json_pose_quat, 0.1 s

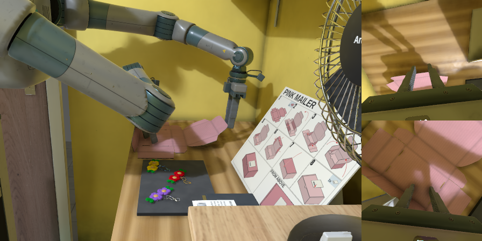R 418 239 17, 25 14 -96, 50 -87 0, 50. L 726 245 79, -8 3 -100, -2 -100 -2, 40. Base. Camera 426 -818 416, 10 95 -30, 100 -9 5
{"right": {"position": [0.418, 0.239, 0.017], "rotation": [0.038, -0.956, -0.254, -0.140], "gripper": 0.050}, "left": {"position": [0.726, 0.245, 0.079], "rotation": [0.012, -0.999, 0.007, 0.038], "gripper": 0.040}, "base": [0.000, 0.000, 0.000]}

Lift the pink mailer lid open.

{"right": {"position": [0.421, 0.238, 0.010], "rotation": [0.036, -0.957, -0.251, -0.143], "gripper": 0.051}, "left": {"position": [0.679, 0.246, 0.119], "rotation": [0.045, -0.997, 0.005, 0.068]}}
